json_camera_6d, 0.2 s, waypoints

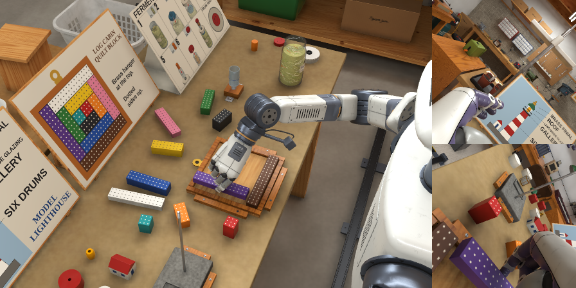R 14 101 1255, -37 56 74, -38 64 -67, 14, tips 16 26 124, 16 65 125, 7 45 63, -10 43 56, -22 42 51. L -176 359 739, -30 -66 69, 95 -20 22, 96, tips 15 12 123, 21 -106 124, 4 -106 125, -13 -107 122, -28 -104 102. Base. Camera 1043, 0 -68 -74
{"right": {"position": [0.014, 0.101, 1.255], "rotation": [0.846, 0.533, 0.027, -0.381, 0.639, -0.669], "gripper": 0.014, "thumb": [0.016, 0.026, 0.124], "index": [0.016, 0.065, 0.125], "middle": [0.007, 0.045, 0.063], "ring": [-0.010, 0.043, 0.056], "little": [-0.022, 0.042, 0.051]}, "left": {"position": [-0.176, 0.359, 0.739], "rotation": [0.005, -0.722, -0.692, 0.954, -0.203, 0.219], "gripper": 0.096, "thumb": [0.015, 0.012, 0.123], "index": [0.021, -0.106, 0.124], "middle": [0.004, -0.106, 0.125], "ring": [-0.013, -0.107, 0.122], "little": [-0.028, -0.104, 0.102]}, "base": [0.000, 0.000, 0.000]}

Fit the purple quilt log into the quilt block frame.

{"right": {"position": [0.014, 0.106, 1.259], "rotation": [0.846, 0.533, 0.027, -0.381, 0.639, -0.669], "gripper": 0.000, "thumb": [0.017, 0.041, 0.120], "index": [0.017, 0.052, 0.121], "middle": [0.007, 0.045, 0.063], "ring": [-0.010, 0.042, 0.056], "little": [-0.022, 0.042, 0.051]}, "left": {"position": [-0.176, 0.359, 0.739], "rotation": [0.005, -0.722, -0.692, 0.954, -0.203, 0.219], "gripper": 0.096, "thumb": [0.015, 0.012, 0.123], "index": [0.021, -0.106, 0.124], "middle": [0.004, -0.106, 0.125], "ring": [-0.013, -0.107, 0.122], "little": [-0.028, -0.104, 0.102]}, "base": [0.000, 0.000, 0.000]}
